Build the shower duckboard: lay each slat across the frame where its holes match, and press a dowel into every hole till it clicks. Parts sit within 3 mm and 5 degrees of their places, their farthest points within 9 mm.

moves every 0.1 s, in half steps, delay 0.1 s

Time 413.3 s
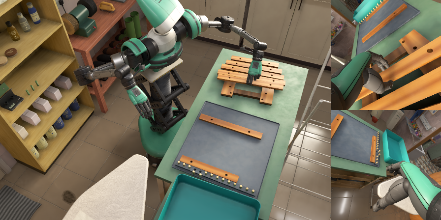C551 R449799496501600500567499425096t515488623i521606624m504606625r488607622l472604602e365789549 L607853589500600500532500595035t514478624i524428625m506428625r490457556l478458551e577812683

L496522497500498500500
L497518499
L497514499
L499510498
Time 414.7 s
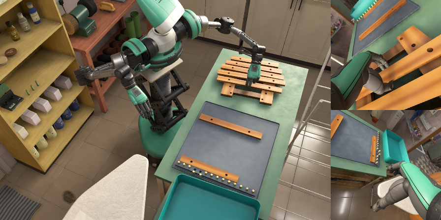C551 R449799496501600500567499425096t515488623i521606624m504606625r488607622l472604602e365789549 L606858588501600504531496595041t514481624i524425625m507425625r490457556l478458551e577814682

L499488494525500491500t500503500i500499500m500499500r500501501l500500501
L499488494525500491500i500499500r500502504l501502503
L501492497521500493500t501500500l500501503
L502494504512500496500r500501506l501502505
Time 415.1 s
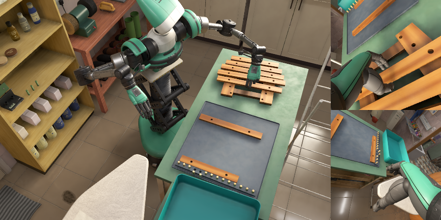C551 R448799495501600500567499425096t515488623i521606624m504606625r488607622l472604602e365789549 L606856588507598520531478593045t514484624i524424625m507424625r490459559l478460553e579814674

L504498512l500501503
Lr500500502
Li499500500r500500502l500500502
Lr500500502
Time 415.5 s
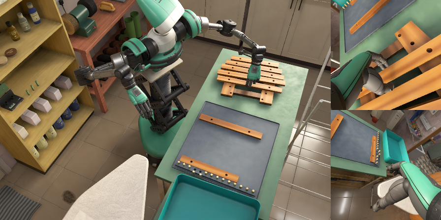C551 R448799496501600500567499425096t515488623i521606624m504606625r488607622l472604602e365789549 L607855589507597522531477592045t515483624i524423625m507423625r490459563l478461557e579814675

hold
Lm499500500r500500502l501500501
L501498502r500501501l501500501
L502498504
L503500505
